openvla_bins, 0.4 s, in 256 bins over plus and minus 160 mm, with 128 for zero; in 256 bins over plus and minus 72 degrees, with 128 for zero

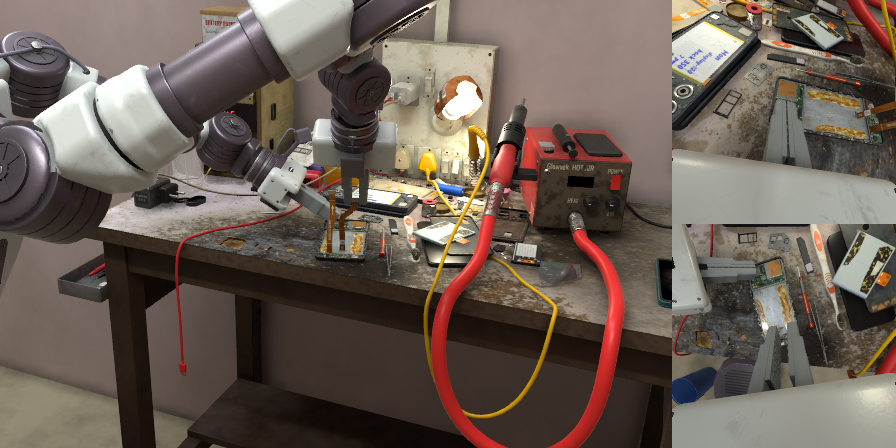R 29 -33 1130, 3 66 75, 99 6 -9, 11. L 8 -7 1260, 83 55 12, -10 36 -93, 0. Camera 462, 2 -93 -36

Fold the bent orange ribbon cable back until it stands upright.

128 128 129 128 128 128 53 128 128 128 128 128 128 0
